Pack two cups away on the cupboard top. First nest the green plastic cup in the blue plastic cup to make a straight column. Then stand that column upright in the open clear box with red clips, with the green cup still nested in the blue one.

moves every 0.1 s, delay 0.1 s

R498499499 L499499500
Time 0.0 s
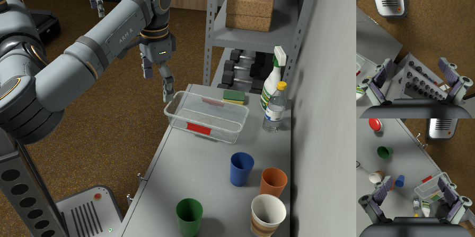C542 R484607400500600500452500588106e435575340 L407621565500600500452500588106e331540548

R498497499e500497500 L498497500
R498493499e500492500 L498492500e501493500
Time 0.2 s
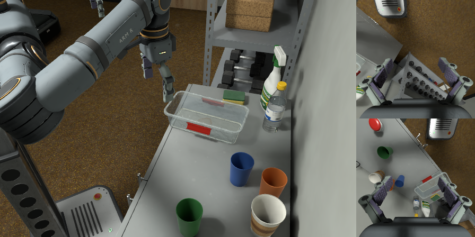C542 R484607400500600500452500588106e435575340 L407621565500600500452500588106e331540548

R499485499e500485500 L498485500e501486500
R498477500e498474501 L499478499e502477499
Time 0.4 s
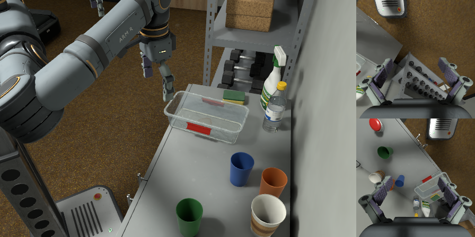C542 R484606400499600500452500588106e435574340 L407620565500600500452500588106e331540548

R498470500e494460501 L499470500e502471498
R498466500e491451503 L499466500e501469496
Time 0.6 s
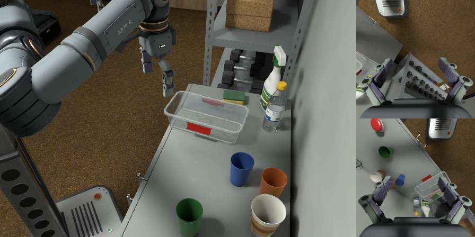C542 R484602400500600500452500588106e435571340 L407616565500600500452500588106e331537548

R499468499e493457502 L498467500e501470497
R499470500e497466501 L498471500e501472498
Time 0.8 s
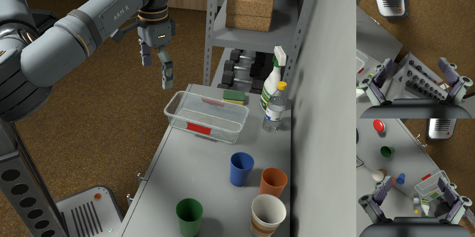C542 R484596400500600500452500588106e433563340 L407610565500600500452500588106e331531548

R499473500e501474500 L498473499e501473500
R499472500e500472500 L499472500e501472500
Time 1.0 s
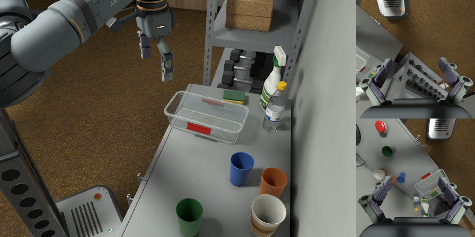C542 R484591400500600500452500588106e433556341 L407605565500600500452500588106e331527547

R499472499e500473500 L499472500e501472500
R498473499e501474500 L499473500e502473500
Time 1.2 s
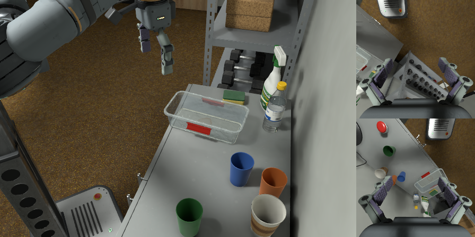C542 R484586400500600500452500588106e433552341 L407600565500600500452500588106e331522548

R498473499e501475500 L498474499e502473500
R498473499e500473500 L498474499e502473500
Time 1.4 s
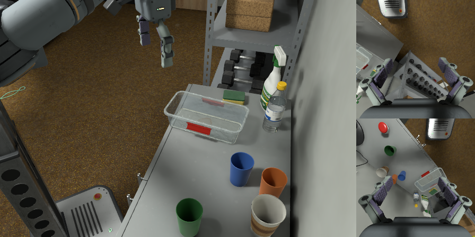C542 R484582400500600500452500588106e433548341 L407596565500600500452500588106e331517548

R498473499e500471501 L498473500e501473500
R498475499e501475500 L499474500e501474501
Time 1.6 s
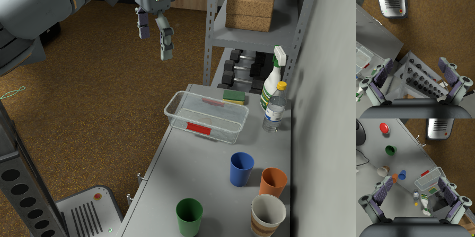C542 R484577400500600500452500588106e433543341 L407591565500600500452500588106e331513548

R498479500e507488499 L499479500e502476503
R499486500e509499498 L499486500e502482503
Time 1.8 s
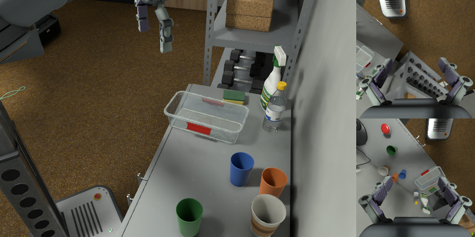C542 R484573400499600500452500588106e433539341 L407587565500600500452500588106e331508548

Re506502499
R499498499
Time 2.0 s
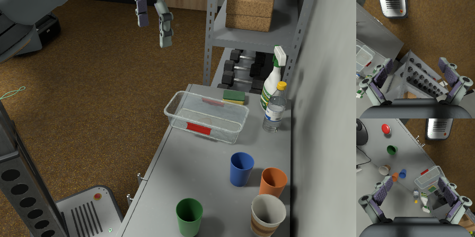C542 R484571400500600500452500588106e435538340 L407585565500600500452500588106e331505548

hold
hold
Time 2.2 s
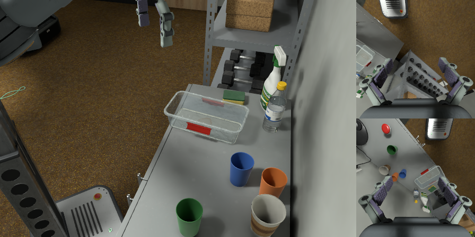C542 R484571400499600500452500588106e435539340 L408585565500600500452500588106e331504549

hold
R499500499
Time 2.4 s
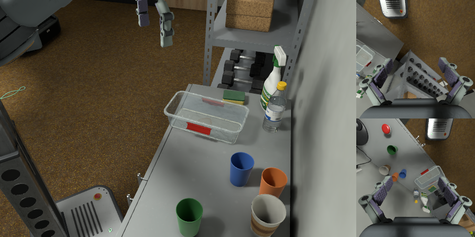C542 R484571400499600500452500588106e435539340 L407585565500600500452500588106e331504549

R504502497500504499500
R514507494500511497500
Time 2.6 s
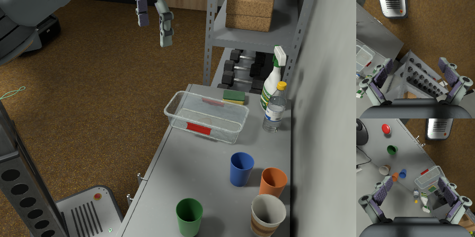C542 R484571400500600500452500588106e435539340 L407585565500600500452500588106e331504549

R527514490500519495500
R540523486501528493500
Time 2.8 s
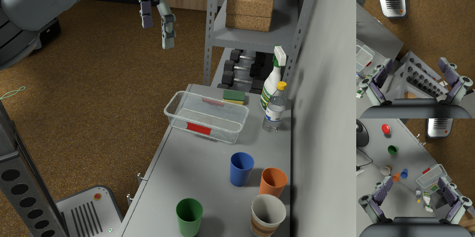C542 R487572399501600500458500591106e436540340 L407585565500600500452500588106e331504549

R550532479500537492500
R556543473500546492500e515539505
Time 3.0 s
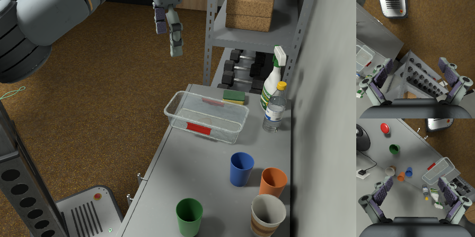C542 R494576397505600500473501596106e439545341 L407585565500600500452500588106e331504549

R558555465498554491500e514543507
R555568459497559491500e513555510
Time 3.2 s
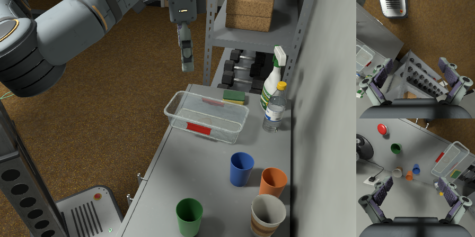C542 R504584393508600498501502600106e441552341 L408585565500600500452500588106e331504549

R548580452494563491500e511564514
R536591448492565492500
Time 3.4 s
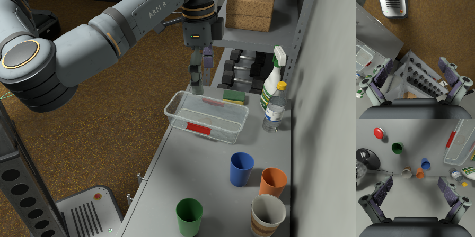C542 R514595386511599493535502594106e444560343 L407585565500600500452500588106e331504549

R522598445488565492500
R505601446485562492500
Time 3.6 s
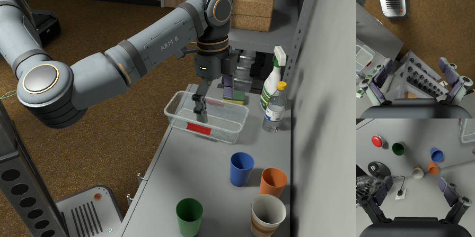C542 R520611377510598485568504574106e445571346 L407585565500600500452500588106e331504548

R490598448482557492500
R477591453480551492500
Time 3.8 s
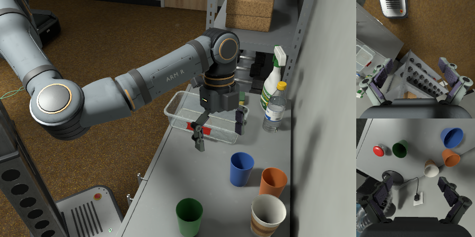C542 R522629368506596473590507544106e445582349 L408585565500600500452500588106e331504549

R469581459479543493500
R466568467480535494500
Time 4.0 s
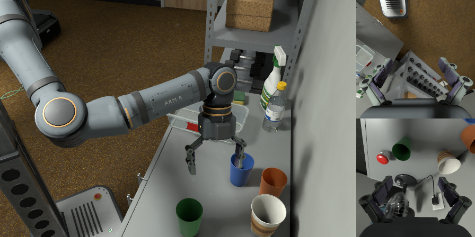C542 R518644360500592462599506515106e443591352 L408585565500600500452500588106e331504549

R468554475483527495500
R474538483487519496500
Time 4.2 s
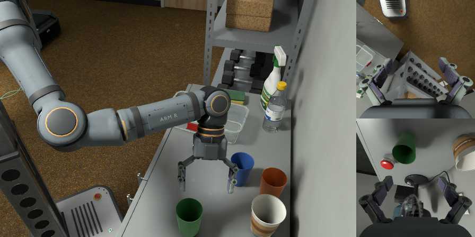C542 R513656354494588452600504494106e440599355 L407585565500600500452500588106e331504549

R482523490492511498500
R490510495496505499500
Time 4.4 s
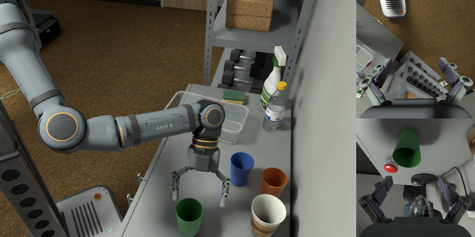C542 R509662351490584447599501483106e437603358 L407585565500600500452500588106e331504548

hold
hold
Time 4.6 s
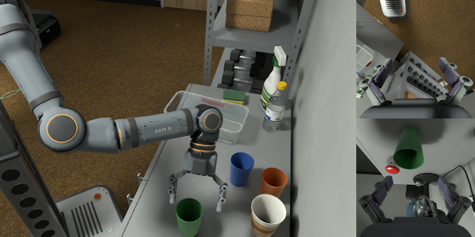C542 R507664350489583446598500480106e436605359 L407585565500600500452500588106e331504548

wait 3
R498498500
R498497500
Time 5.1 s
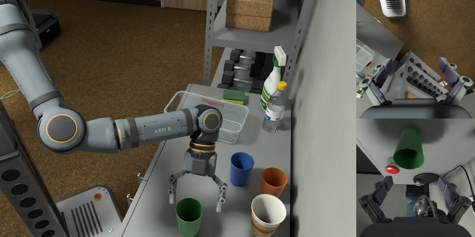C542 R507664350489583445598500480106e436605359 L407585565500600500452500588106e331504548

hold
R498498500
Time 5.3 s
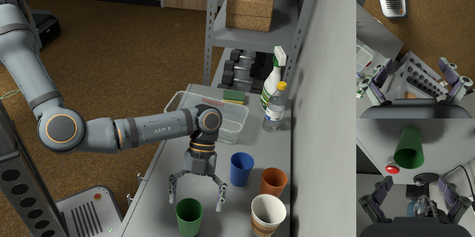C542 R507664350489583445598500480106e436605358 L407585565500600500452500588106e331504548

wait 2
R498500501500500500484
R494505505
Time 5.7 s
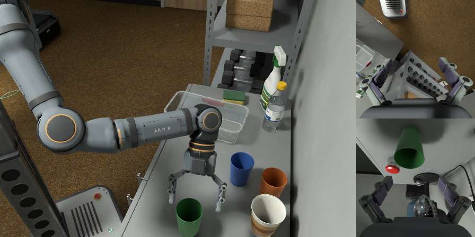C542 R507664350489583445598500480106e436605358 L407585565500600500452500588106e331504548

R491511509
R489519511
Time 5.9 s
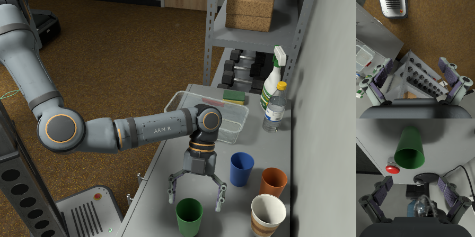C542 R507664351489583445598500480104e436605358 L407585565500600500452500588106e331504548

R490524510
R493526507
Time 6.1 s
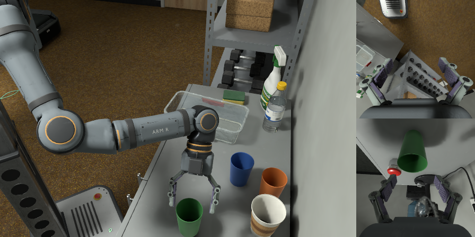C542 R505667353489583445598500480090e435607359 L407585565500600500452500588106e331504548

R496523503
R498515501
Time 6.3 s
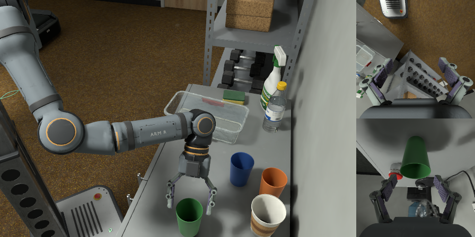C542 R504672354489583445598500480090e434610362 L407585565500600500452500588106e331504548

hold
hold
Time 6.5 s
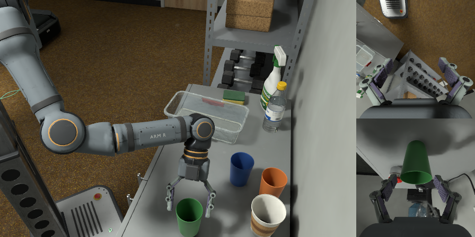C542 R504675354489583445598500480090e433611364 L407585565500600500452500588106e331504548

hold
hold
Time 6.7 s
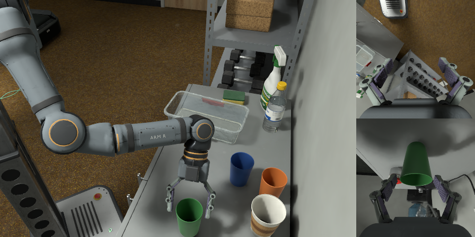C542 R504676354489583445598500480090e433612364 L407585565500600500452500588106e331504548

R499499500500500500473
hold
hold
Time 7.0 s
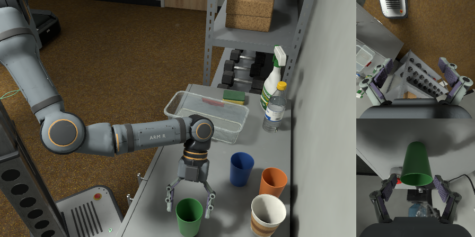C542 R503676354489583445598500480090e433611364 L407585565500600500452500588106e331504548

hold
hold
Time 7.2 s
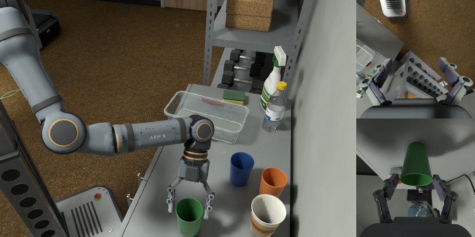C542 R504676355489583445598500480078e433612364 L407585565500600500452500588106e331504548

hold
R499495500
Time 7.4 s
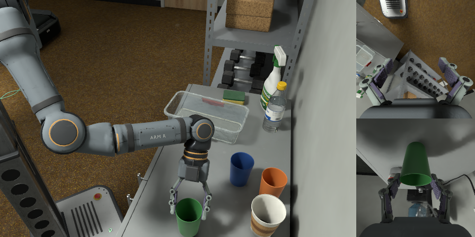C542 R504676355489583445598500480071e433612364 L407585565500600500452500588106e331504548

R500487500
R505477505500498499500
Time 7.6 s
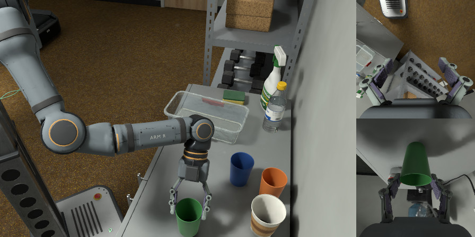C542 R504676355489583445598500480071e433612364 L407585565500600500452500588106e331504548

R512468513500494500500
R521463522500489500500
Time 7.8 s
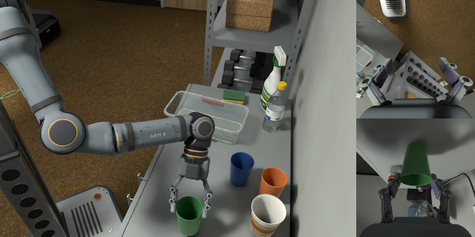C542 R504673355489583445598500481071e433610363 L407585565500600500452500588106e331504548

R528462529499484500500
R531464532499480500500
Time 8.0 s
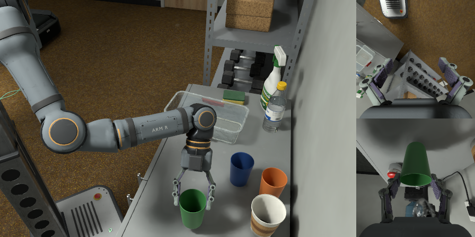C542 R507667358492583445599500486071e435610363 L407585565500600500452500588106e331504548

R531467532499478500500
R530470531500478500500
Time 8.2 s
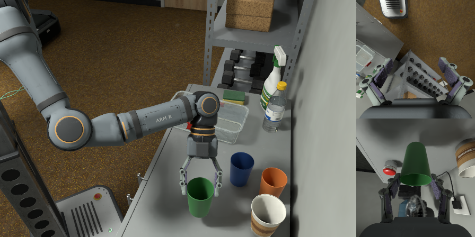C542 R513661363498583444600500497071e437611367 L407585565500600500452500588106e331504548

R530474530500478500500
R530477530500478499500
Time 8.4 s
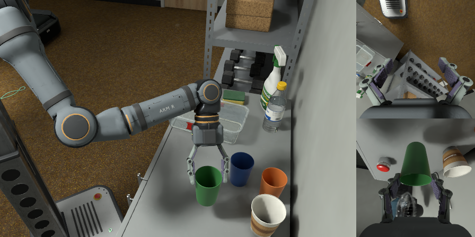C542 R518656369505583444599501510070e439612370 L408585565500600500452500588106e331504548

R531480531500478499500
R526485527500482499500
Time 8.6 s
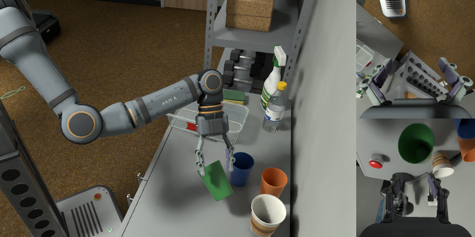C542 R523652374512583446597501523063e441612374 L407585565500600500452500588106e331504548

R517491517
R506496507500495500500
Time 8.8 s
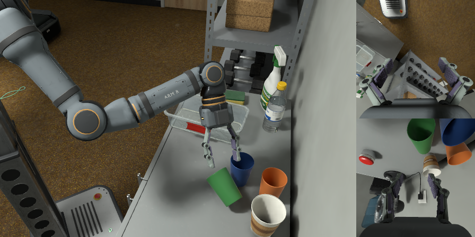C542 R529649379519583447594500535063e443613378 L407585565500600500452500588106e331504548

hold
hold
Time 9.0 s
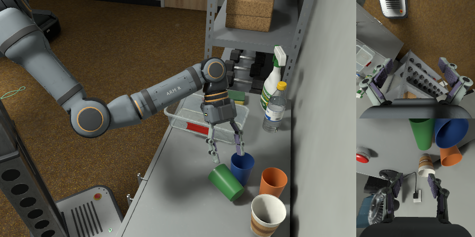C542 R531648381521583448592500538063e444613380 L408585566500600500452500588106e331504548

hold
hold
